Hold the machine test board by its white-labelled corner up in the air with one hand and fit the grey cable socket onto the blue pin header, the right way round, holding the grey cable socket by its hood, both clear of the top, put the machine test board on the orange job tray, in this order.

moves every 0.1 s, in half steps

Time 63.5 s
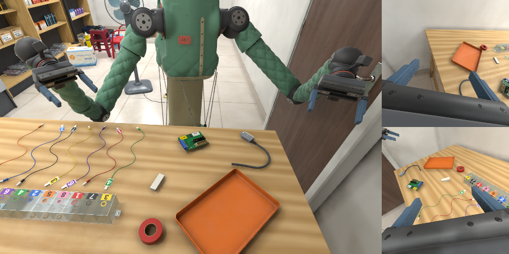C539 R416579379574545450447493415110e374660474 L605580362459546421411501547110e658636496

R501498503500500500460 L501498503
R504500505497498501460 L492500505501502498500
R510502506492498502460 L478504510502504497500
R523510509483496504460 L453512515506508494500
R535518515474492508460 L425522522511512490500
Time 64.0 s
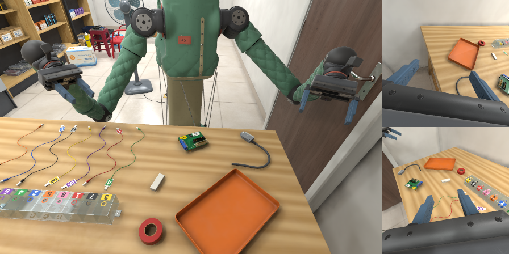C539 R420581380575542448450485415043e376662476 L598582364457550425414502550110e658635495

R542520519469490509477 L411528525512516489500
R546524521464488508500e549542535 L402530529513518487500e478500463
R545524523464488508500e552542537 L403528531513518487500e476500459
R545526523466488509500e547538541 L401528530513518487500e474498455
R545524523466490509500 L403526531513518487500e470496453
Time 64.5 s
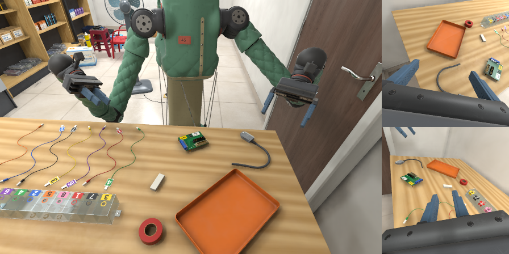C539 R432588385577531445462454420030e387673486 L572591371454564439423506564110e653635487

R545524523467490508500 L406526531514516485500e467498451
R546524524465488507500 L403526531514518485500
R545524523464488508500 L404526530515518488500
R546524521466488509500 L406528531515516488500
R547524522466488509500 L404530530513518487500
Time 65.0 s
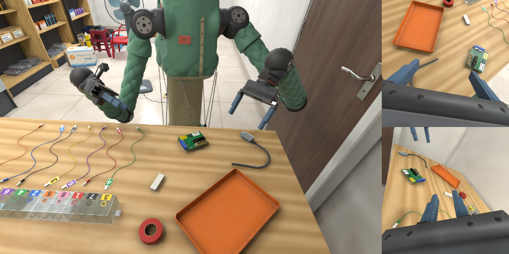C539 R445596391581520445475427437030e398681500 L546599379454577455435506576110e644634474

R548522521466488509500e543522536 L407532529513518487500
R551522517466490509500 L408532527513518487500
R551520513467490508500 L409536526515516488500e439506450
R552518511467488508500 L410538524515516488500e435508453
R553518509466488509500 L410544524513518487500e436508455
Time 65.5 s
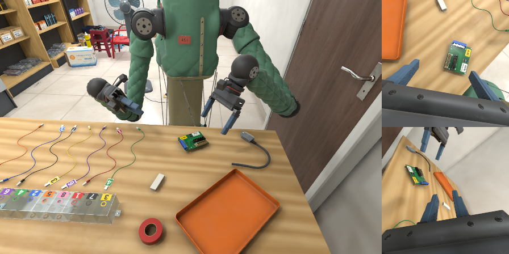C539 R458602394585510449487409461030e409686510 L521610386459587473449503586110e629634460

R552516507466490509500 L415544523513518487500e440506460
R545512504472492506500 L433538517511514490500e459492467
R531506503481494505500 L455526512507508493500e491474473
R517502503489496503500 L479512508502504497500e506472483
Le507486493
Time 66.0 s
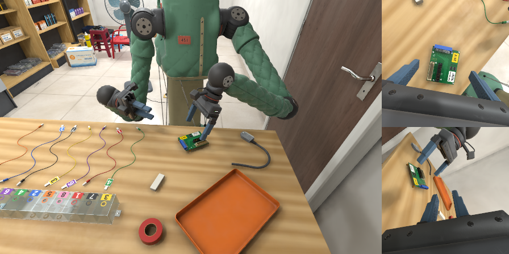C539 R467605395588504452493403479030e414688513 L507618389463591482457501590110e622630452

hold
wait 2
L502498501
R503496502
R502494504 L503496502
R502494504
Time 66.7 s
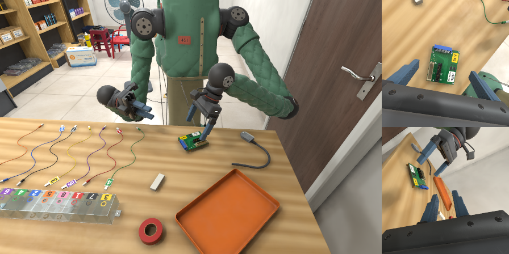C539 R467605395588504452493403479030e414688513 L507618389463591482457500590110e622630452

hold
L501496503
hold
L501498503500500500488
L500508500
L497520498
L493538496500498500500
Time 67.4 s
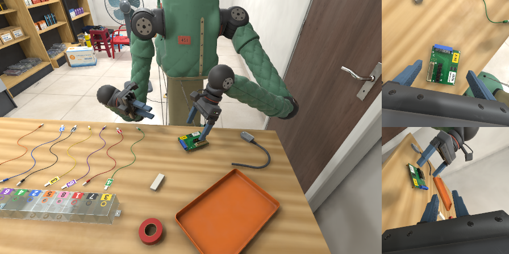C539 R467604395588504452493403479030e414688513 L507620389463591482457500590098e622631453

L490550494
L488550493500498500500
L487538494500498500500
L492522497
L496512500
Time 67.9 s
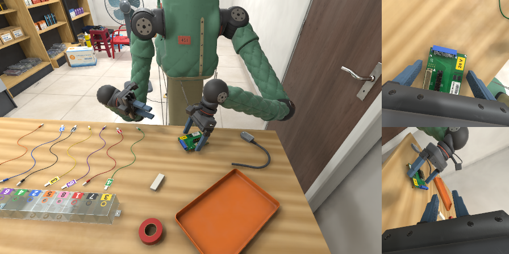C539 R467604395588504452493403479030e414688513 L504632387464591482456500590098e621635455

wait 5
L501496503
hold
hold
L501496503500500500460
L501496503500500500460
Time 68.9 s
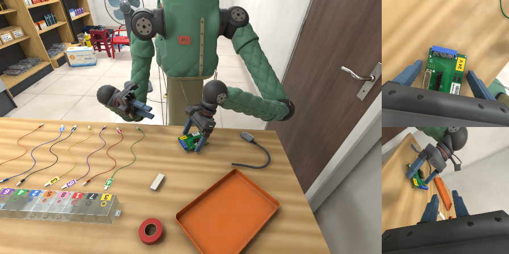C539 R467604395588504452493403479030e414688513 L504632387464591482456500590098e620635455

L501498503500500500460
L501498503500500500460
L501498503500500500490
L501498503500500500490
L502498501500500500490
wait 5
R501488503e501490494 L501490503e493498503
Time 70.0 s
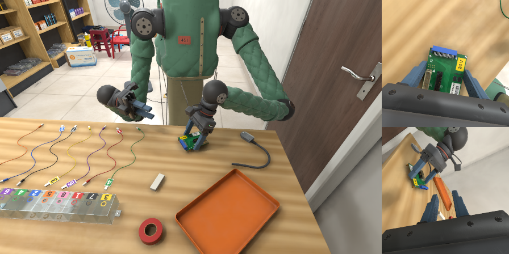C539 R467604395588504452493403478030e414688513 L504632387464591482456500590079e621635455

R501476503e501478494 L501478503e493486503
R501464503e501466494 L499464502e497468501
R502454504e499458490 L501452503e499458497
R503446502e498456485 L501444503e498456496
R502450501e500458486 L501448503e498458496
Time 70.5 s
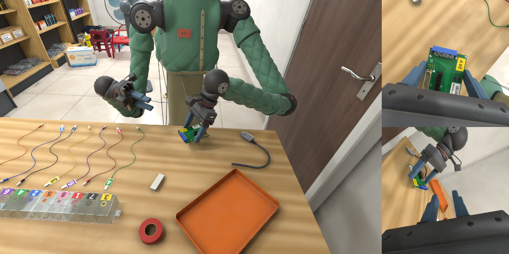C539 R467593395588504452493403478030e414679512 L503621387464591482456500590079e620627455

R501452503e499458490 L502452501e498458499
R501460503e502460497 L502462501e499462502
R501458503e503458495 L501458503e499462502
R502458501e501458494 L501456503e497460501
R501458503e500460493 L501456503e498460499
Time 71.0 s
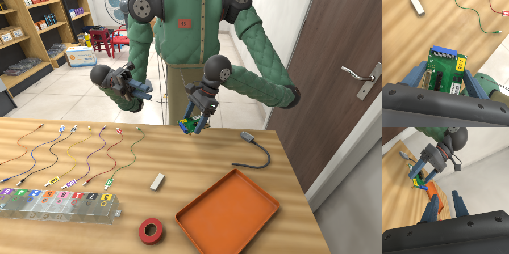C539 R467582395588504452493403478030e414668511 L503610387464591482456500590079e620616455

R501458503e501460491 L502458501e500462500
R501458503e503460492 L502458501e500462500
R503462502e503460495 L502462504e499464502
R503458502e501460494 L502458504e499462502
R501456503e501458494 L501456503e497460501
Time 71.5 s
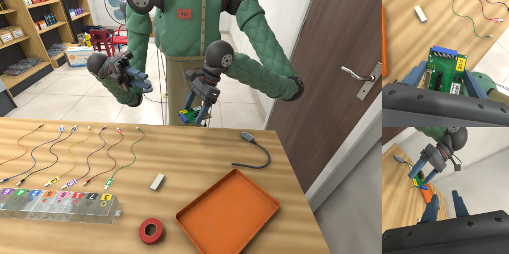C539 R467571395588504452493403479030e414658511 L504599387464591482456500590079e620605455

R501462503e502458497 L501460503e499462502
R501472503e505462503 L501470503e500466504
R501482503e506476501 L502482501e500480504
hold
hold
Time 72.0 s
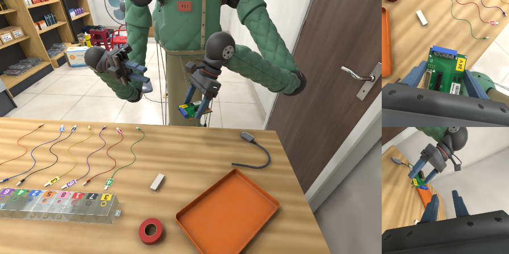C539 R467567395588504452493403479030e414650513 L503595387464591482456500590079e620599456

hold
L501496503
R502496504
R505500503 L501496503500498500500
R508506503497498501500 L498496499500492500500
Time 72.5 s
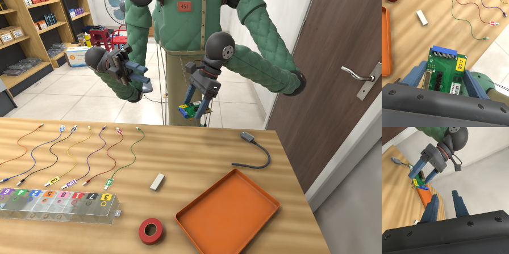C539 R467567395588504452493403479030e414650513 L503595386464591482454500589079e620599456

R515518502494498501500 L497498493500484500500
R522532502493498503500 L493500489500478500500
R528540501491498504500 L491500488497472501500
R531544500489496503500e527506521 L491500485497468501500
R532546501489496503500e527506521 L491500485500466500500
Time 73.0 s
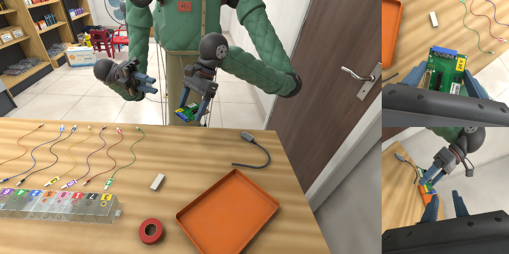C539 R474578394589502455496401487030e418652519 L501596383469591473434500575079e616601455

R532548501490496505500e522504521 L491500485500466500500
R531546500490496505500e520504517 L491502485498468499500
R532546501489496503500 L491500485498466499500
R532546501489498503500 L490500486500468500500e475502487
R529540502491498504500 L491500488500470500500e494482480
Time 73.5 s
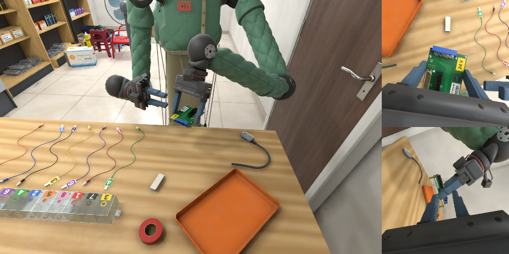C539 R482591394590501457499400497030e424653527 L498597378479591465414500552079e608603452

R523534500493498503500 L495500490500476500500e504472479
R516520501494498501500 L499498494500484500500e506474483
R511512502 L498498499499492502500
hold
L501496503500500500500
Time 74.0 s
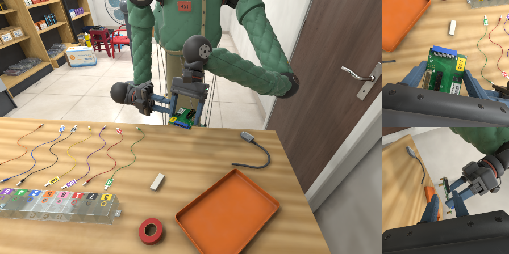C539 R485596394591500458500400500030e426653529 L497597376482591463409500542079e609598449

hold
R501496503
R507496500
R517496496499500502500
R533498488
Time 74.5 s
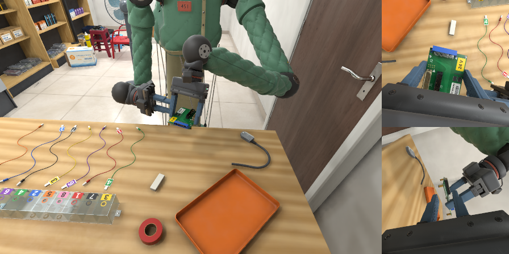C539 R487596393591501458501400500030e427653528 L497597376483591463409500542079e609598449

R548498480
R557498476502502501500e538502465
R554498477e540502466
R543498484e530502471
R524496491e518500478
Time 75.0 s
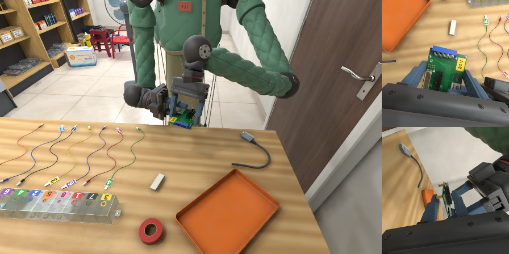C539 R500596387590501457501400499030e435654521 L497597376483591463409500542079e609598449

R513496498
hold
hold
R499498502
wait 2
R499498502
hold
R499498502
hold
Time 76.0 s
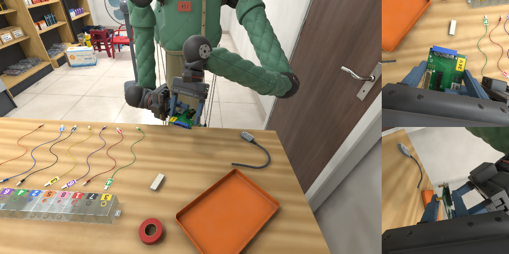C539 R501596386590501457501400499030e436654521 L497597376483591463409500542079e609598449

hold
R501498503500500500470
hold
hold
hold
hold
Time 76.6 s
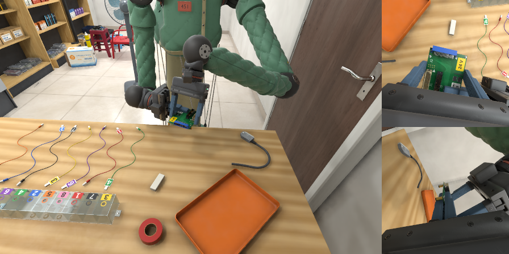C539 R501596386590501457501400499001e436654521 L497597376482591463409499542079e609598449

hold
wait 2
L501496503498498499513
hold
R502498501500500500500
hold
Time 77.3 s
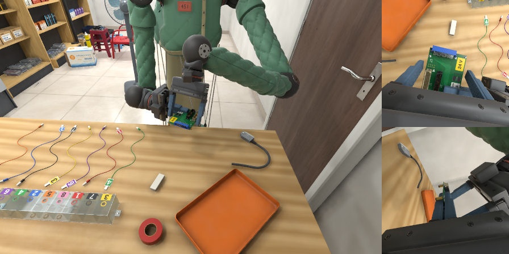C539 R501596386591501458501400499001e436654521 L497597376483591463409500542092e608598449

R501496503 L501496503
L503490507
L504480509e509486494
L508464514e522464483
L508456517e533450478
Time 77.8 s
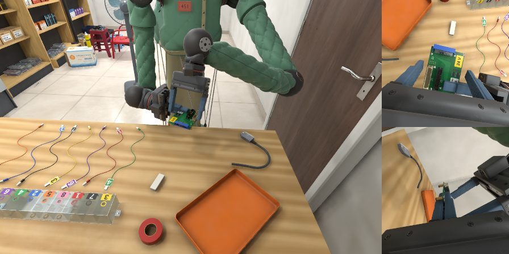C539 R501596386591501458501400499001e436653521 L498592378483591462409500541092e611594447

L507464516e521464485
L504476512
L503488507
hold
hold
hold
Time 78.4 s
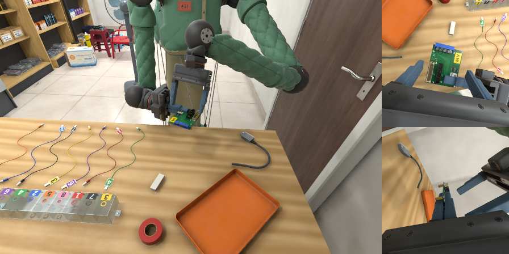C539 R501596386591501458501400499001e436653521 L499588380483591463409500541092e614589445

hold
Le482530510
Le464554520
L498498503e455560524
Le454556525
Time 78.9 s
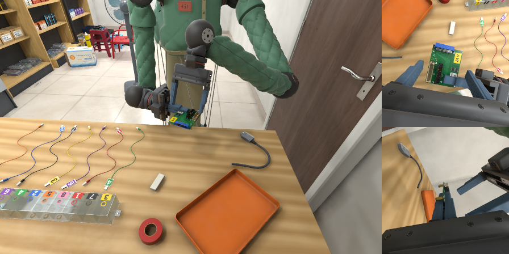C539 R501596386591501458501400499001e436653521 L499588380483591463409500542092e607598448

Le451556526
Le459544521
hold
hold
hold
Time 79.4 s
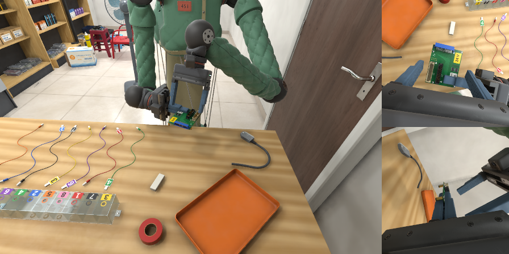C539 R501596386591501458501400499001e436653521 L499588380483591463409500541092e599606452

L515494507499502502500e529486499
L532488513496506502500e565466498
L558482520495508504500e611440503
L579482528495510504500e640424516
L595484533494512506500e636444542
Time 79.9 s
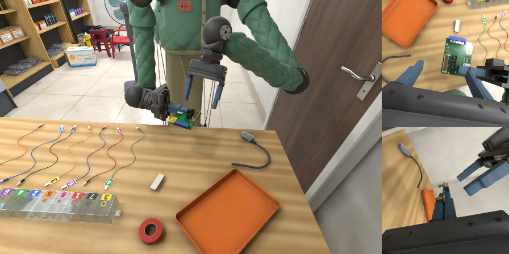C539 R501596386591501458501400499001e436653521 L512585384479589460412500547092e621595453

L598494535494514506500
L597504534494514506500
L595512533494512506500
L587518530494512506500
L583524530492512505500
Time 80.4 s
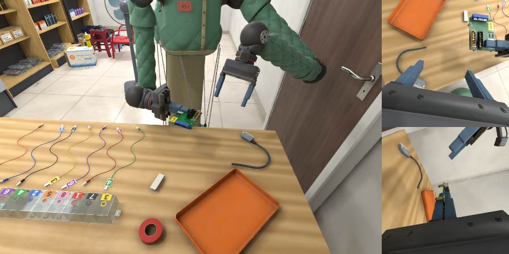C539 R501596387591501458501400499001e436654521 L538588393469585458418498558092e649591475

R497498501 L559520522495508504500
L538514514497506501500
L515504507
hold
L497498501
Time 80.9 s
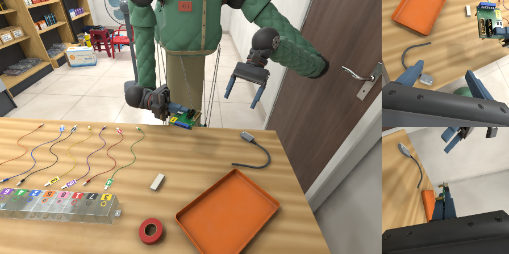C539 R501596386591501458501400499001e435654521 L545591395466584458421499561092e658590486

hold
hold
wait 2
L494498501
hold
hold
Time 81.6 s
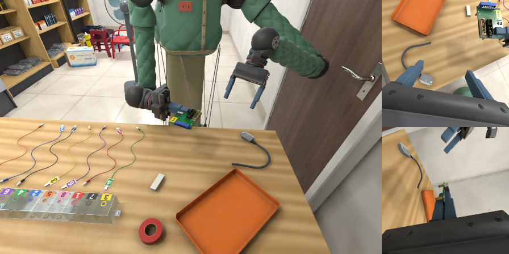C539 R501596386591501458501400499001e435654521 L545591395466584458421499561092e658590486

L496496502
hold
Le489518503
Le471542508
Le459558510
Le451564510
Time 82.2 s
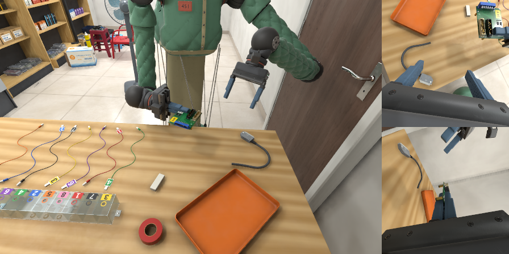C539 R501596386591501458501400499001e435653521 L545591395466584458421499561092e653597488

Le447564510
Le444562510
Le442560511
Le454546507
hold
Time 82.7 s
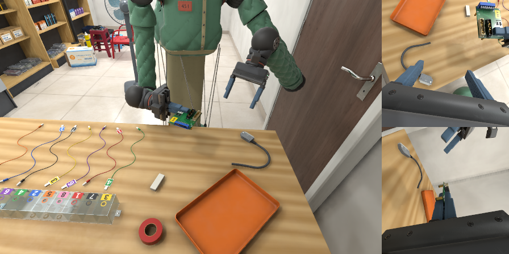C539 R501596386591501458501400499001e435653521 L545591395466584458421498561092e640613491

hold
R499496502
hold
hold
L507504504499500502500
L520512510499502502500
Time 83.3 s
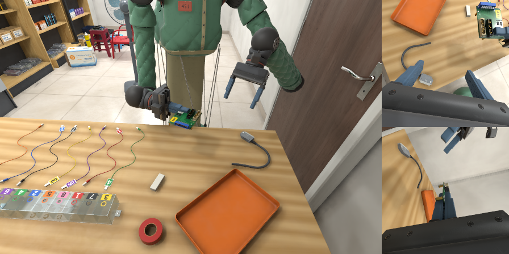C539 R501596386591501458501400499001e435653521 L545592395466584458421499561092e640613492

L537524516496506502500
L554536519493510503500
L562548522492510505500
L560556521494510506500
L551564517495512504500e533500584
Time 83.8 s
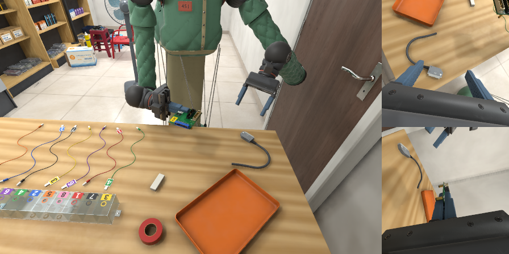C539 R501596387591501458501400499001e435653521 L559603400460581457426499567092e652612512

L543570515493512503500e523502580
L530572512492510505500e514504568
L522570506495508504500
L510552504496506502500
L503530502497504501500
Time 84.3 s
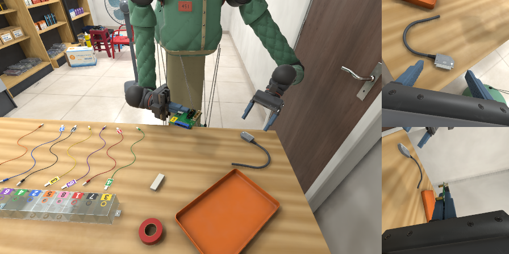C539 R501596387591501458501400499001e435654521 L567621402453577457432500573092e656613529

L501514503
hold
hold
hold
L492504497500500500479
L488512493
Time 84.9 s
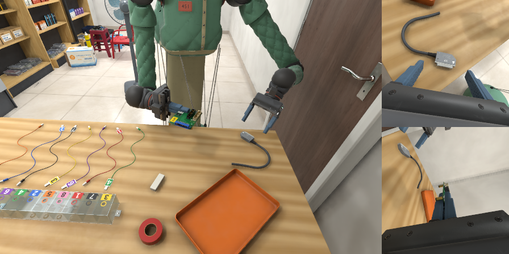C539 R501596387591501458501400499001e435654521 L567624402452577457433500574088e656613530

L482520487500498500500
L479526485
L480524487
L485520491
L490512494
